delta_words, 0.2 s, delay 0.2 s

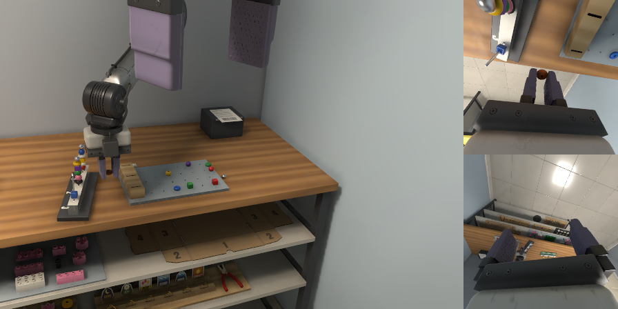R -11 82 342, 0 100 0, -62 0 -78, 94. L -247 501 912, 0 100 0, 91 0 40, 17. Base. Camera 610, 3 43 90, 100 -8 0

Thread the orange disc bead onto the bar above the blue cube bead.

R right 0 L left 67 up 20 near 23 tipaway 0 close 17
